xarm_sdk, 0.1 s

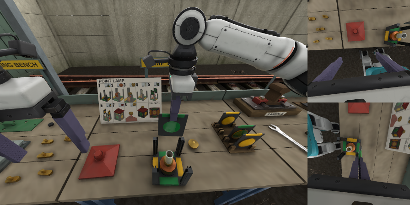R 408 -123 280, 0 0 -100, 98 -20 0, 3. L 310 199 315, 0 0 -100, 0 -100 0, 128. Base. Head -9 37. Camera 156 -13 545, 79 -12 -61, -15 -99 0
right.set_servo_cartesian([407.9, -123.0, 279.9, 180.0, 0.1, 78.3])
right.set_gripper_position(23)
left.set_servo_cartesian([310.0, 199.1, 315.5, -180.0, 0.0, 0.0])
left.set_gripper_position(850)
base.move(0.0, 0.0, 0.0)
head.move(-8.7, 37.3)

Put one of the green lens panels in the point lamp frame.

right.set_servo_cartesian([407.8, -116.9, 279.9, 180.0, 0.1, 80.8])
right.set_gripper_position(0)
left.set_servo_cartesian([310.3, 198.8, 315.7, -180.0, 0.0, 0.0])
base.move(0.2, 0.1, 0.0)
